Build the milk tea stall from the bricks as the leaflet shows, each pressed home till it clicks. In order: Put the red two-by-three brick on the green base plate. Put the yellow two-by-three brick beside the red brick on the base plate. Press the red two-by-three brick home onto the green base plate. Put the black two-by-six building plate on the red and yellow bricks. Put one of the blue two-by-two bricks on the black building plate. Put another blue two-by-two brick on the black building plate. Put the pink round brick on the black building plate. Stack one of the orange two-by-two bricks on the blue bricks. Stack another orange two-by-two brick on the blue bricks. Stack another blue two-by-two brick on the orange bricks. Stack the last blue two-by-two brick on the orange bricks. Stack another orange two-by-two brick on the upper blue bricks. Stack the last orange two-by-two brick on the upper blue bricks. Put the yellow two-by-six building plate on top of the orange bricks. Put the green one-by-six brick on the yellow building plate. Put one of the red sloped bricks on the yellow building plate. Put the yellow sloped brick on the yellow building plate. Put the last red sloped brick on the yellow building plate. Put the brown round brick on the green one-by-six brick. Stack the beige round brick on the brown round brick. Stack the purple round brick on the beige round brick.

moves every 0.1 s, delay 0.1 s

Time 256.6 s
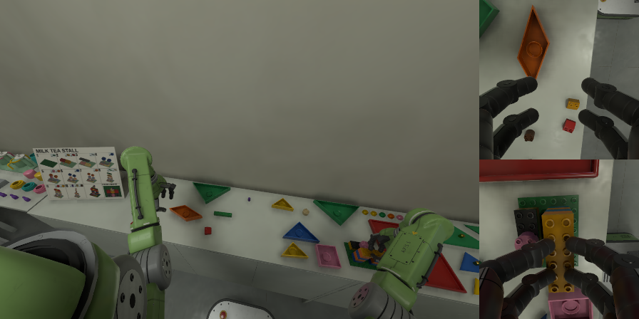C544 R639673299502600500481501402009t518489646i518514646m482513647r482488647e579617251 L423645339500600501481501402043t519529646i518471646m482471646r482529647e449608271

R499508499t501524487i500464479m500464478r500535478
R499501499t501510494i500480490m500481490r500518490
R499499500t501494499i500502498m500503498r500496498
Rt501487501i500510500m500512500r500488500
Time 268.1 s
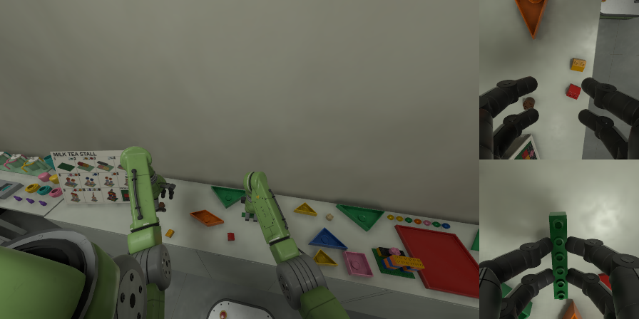C544 R519678341499600500486500401009t519488645i518513646m482513646r482488646e540622268 L423645339500600500481500402043t519529646i518471646m482471646r482529647e448608270

R558490480
R560491479
R560492479
R560492478
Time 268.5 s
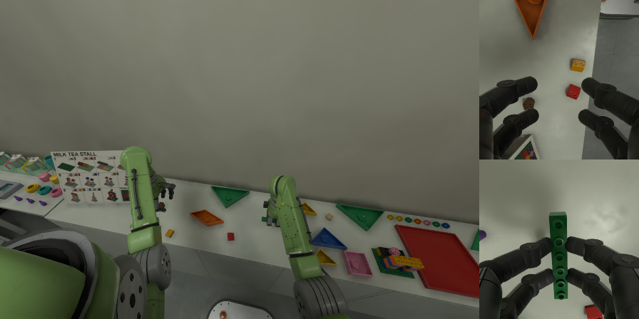C544 R543674333499600501485501401009t519488645i518513646m482513646r482488646e549624257 L422645339500600500481500402043t519529646i518471646m482471646r482529647e447608270

R561493478499501499500
R561493479
R561493479
R560492479
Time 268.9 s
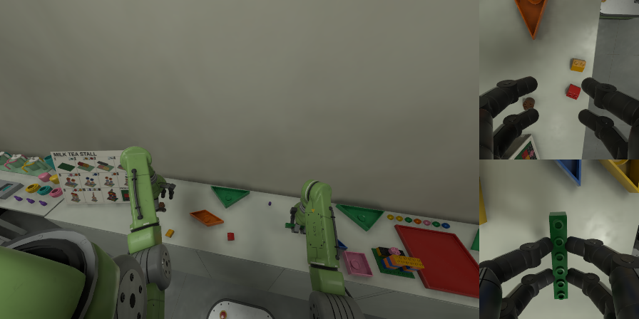C544 R568671324499600501484501401009t519488645i518513646m482513646r482488646e555623249 L422645339500600500481500402043t519529646i518471646m482471646r482529647e447608270

R560493478
R561493478
R561493478500501499500
R560492479
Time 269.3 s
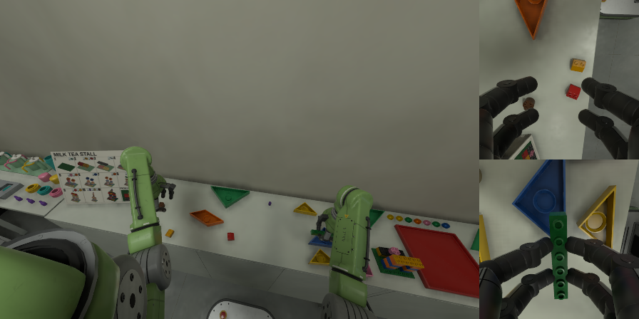C544 R593668315499600501484500401009t519488645i518513646m482513646r482488646e560620247 L422645339500600500481500402043t519529646i518471646m482471646r482529647e447608270

R560492479
R561492479
R561492479499501499500
R561493478e528484508 Le500501500
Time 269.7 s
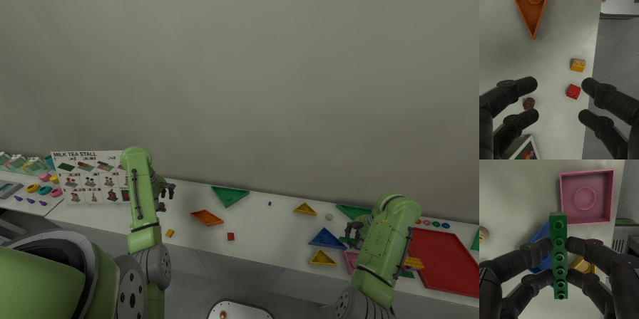C544 R618665306499600501483501401009t519488645i518513646m482513646r482488646e567617248 L422645339500600500481500402043t519529646i518471646m482471646r482529647e447608270

R561493478
R561495478
R559499479
R555502481
